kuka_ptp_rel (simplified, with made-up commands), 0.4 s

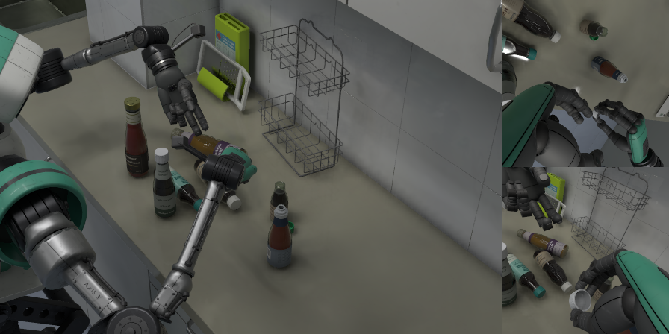R joints 18 70 14 124 100 -69 14, 439 -234 208, -2 43 -90, 89 42 18, 22, tips 15 28 124, 24 65 125, 6 65 126, -10 42 56, -22 42 51. L joints 84 26 -55 97 105 -71 131, 461 -117 293, -29 -96 -2, -29 7 95, 44, tips 15 -17 124, 24 -76 125, 6 -76 125, -10 -40 67, -21 -39 60. Torso joints 220. Camera -303 -1362 1287, 47 64 -61, 81 -58 1

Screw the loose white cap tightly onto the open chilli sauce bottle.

R: PTP_REL {A1 -3.22, A2 -7.90, A3 7.53, A4 -1.63, A5 4.96, A6 0.55, A7 4.62}
R: GRIP(7.2)
L: PTP_REL {A1 -5.22, A2 2.22, A3 -0.71, A4 6.21, A5 -1.26, A6 10.03, A7 7.55}
L: GRIP(44.0)
SET_torso({t1 1.3})
